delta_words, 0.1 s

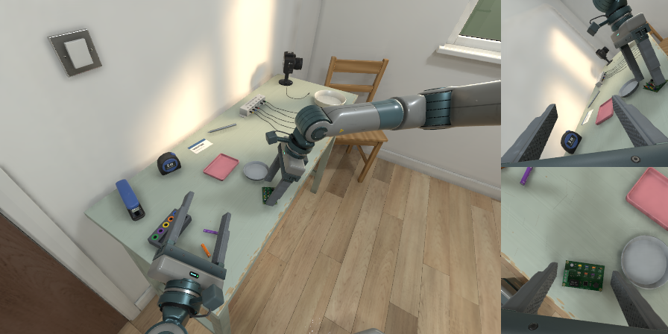R 78 558 485, -32 95 0, -1 0 100, 88. L -83 435 317, 11 0 99, 78 62 -9, 90. Camera 1390, 2 69 72, 100 -3 0

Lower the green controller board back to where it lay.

R up 48 tipaway 0 open 9 L right 0
